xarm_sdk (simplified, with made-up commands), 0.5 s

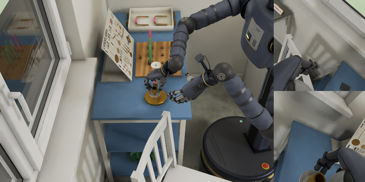R 615 19 187, 0 -1 -100, 80 -60 0, 36, tips 15 22 124, 24 72 125, 6 72 125, -10 40 64, -22 40 57. L 552 220 394, 25 -80 -55, -75 -52 42, 96, tips 15 12 123, 21 -106 124, 4 -106 125, -13 -107 122, -28 -104 102. Base. Camera 843 1122 1332, -9 -69 -72, -98 18 -6
right.set_servo_cartesian([615.2, 18.6, 187.1, 179.9, 0.4, 53.2])
right.set_gripper_position(317)
right.move_thumb(15.1, 21.5, 123.8)
right.move_index(23.8, 72.2, 125.2)
right.move_middle(5.8, 72.4, 124.9)
right.move_ring(-9.8, 40.3, 63.8)
right.move_little(-22.1, 39.9, 57.0)
left.set_servo_cartesian([551.6, 219.8, 393.5, 142.5, -46.6, -26.1])
left.set_gripper_position(850)
left.move_thumb(15.0, 12.0, 123.1)
left.move_index(21.1, -105.6, 124.2)
left.move_middle(4.0, -106.2, 125.3)
left.move_ring(-12.6, -106.9, 121.5)
left.move_little(-28.1, -104.4, 102.2)
base.move(0.0, 0.0, 0.0)

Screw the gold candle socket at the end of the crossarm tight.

right.set_servo_cartesian([615.2, 16.7, 187.7, 180.1, 0.4, 84.7])
right.set_gripper_position(243)
right.move_thumb(15.1, 25.6, 123.8)
right.move_index(23.8, 68.2, 125.2)
right.move_middle(5.8, 68.4, 124.9)
right.move_ring(-9.8, 40.4, 65.3)
right.move_little(-21.1, 38.8, 59.8)
left.set_servo_cartesian([551.3, 218.4, 394.0, 142.6, -46.6, -26.2])
base.move(0.1, 0.0, 0.0)
